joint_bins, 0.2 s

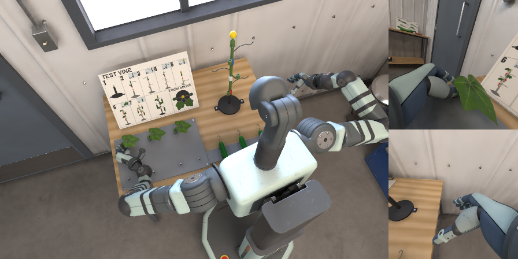R joints 137 117 52 122 62 9 -35, 391 -387 905, 20 62 -76, 82 -53 -22, 81, tips 13 -10 103, 18 89 104, 3 90 105, -11 90 102. L joints 38 55 80 77 -55 40 -32, 550 411 759, 89 -23 -40, -32 -93 -16, 0, tips 13 -31 105, 13 -51 105, 5 -37 56, -8 -31 52. Torso joints 719. Base. Camera -189 280 2091, 44 -14 -89, -43 -90 -7

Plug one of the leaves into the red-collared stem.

128 128 128 128 128 128 128 255 128 128 128 128 128 128 128 128 128 128 128 128 129 130 128 133 128 129 126 0 128 128 128 128 128 128 128 128 128 128 128 128 128 128 128 128
